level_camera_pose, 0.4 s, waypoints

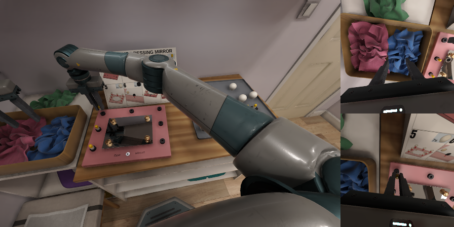R -356 485 458, 1 100 -1, 99 -1 12, 13. L -567 413 314, 0 100 0, 90 0 43, 60. Base. Head -19 49. Camera 568, 0 76 65, 100 0 0
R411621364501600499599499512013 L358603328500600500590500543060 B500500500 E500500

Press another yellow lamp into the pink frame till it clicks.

R410623365500600500599500513000 L358603329
